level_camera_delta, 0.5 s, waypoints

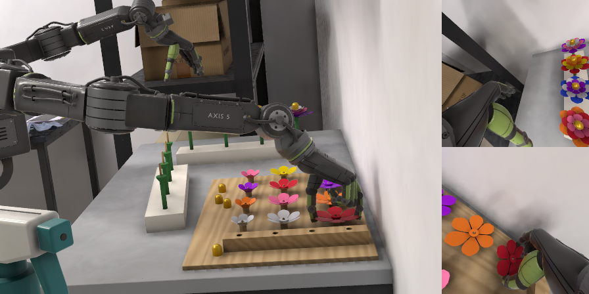R 178 449 1198, 0 100 0, 100 0 -9, 45, tips 15 5 124, 15 87 125, 7 43 74, -10 40 66, -21 39 60. L -133 246 1928, 0 100 0, -80 0 -60, 96, tips 15 12 123, 21 -106 124, 4 -106 125, -13 -107 122, -28 -104 102. Base. Camera 482, -2 24 97, 100 10 0

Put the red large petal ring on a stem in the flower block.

R500491500500500500484t500504500i500498500m500500497r500500497l500501498 B500500500
